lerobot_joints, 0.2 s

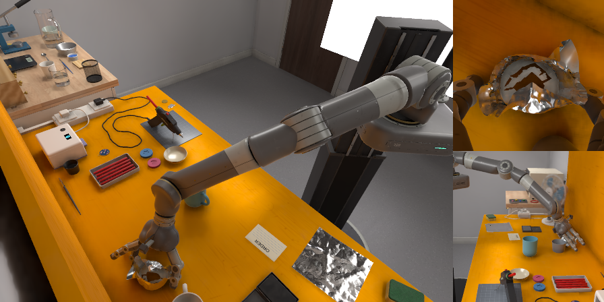R joints 57 93 -37 40 66 56 -10, 439 -722 29, 45 -18 -88, -36 -93 0, 118, tips 0 -75 176, 30 124 157, 0 67 178, -30 122 160. Torso joints 911. Camera 801 -514 889, -73 -1 -68, -6 100 5
{"j1.pos": 56.8, "j2.pos": 92.9, "j3.pos": -36.5, "j4.pos": 39.9, "j5.pos": 65.9, "j6.pos": 56.0, "j7.pos": -10.0, "grip.pos": 78, "thumb_x.pos": 0.0, "thumb_y.pos": -74.8, "thumb_z.pos": 176.4, "index_x.pos": 30.3, "index_y.pos": 124.3, "index_z.pos": 156.8, "middle_x.pos": 0.0, "middle_y.pos": 67.0, "middle_z.pos": 178.1, "ring_x.pos": -30.3, "ring_y.pos": 121.9, "ring_z.pos": 159.5, "t1.pos": 911.5}

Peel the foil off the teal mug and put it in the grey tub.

{"j1.pos": 56.8, "j2.pos": 92.9, "j3.pos": -36.5, "j4.pos": 39.9, "j5.pos": 65.9, "j6.pos": 56.0, "j7.pos": -10.0, "grip.pos": 73, "thumb_x.pos": 0.0, "thumb_y.pos": -71.2, "thumb_z.pos": 175.9, "index_x.pos": 30.3, "index_y.pos": 124.3, "index_z.pos": 157.3, "middle_x.pos": 0.0, "middle_y.pos": 62.0, "middle_z.pos": 178.1, "ring_x.pos": -30.3, "ring_y.pos": 125.1, "ring_z.pos": 156.6, "t1.pos": 911.5}
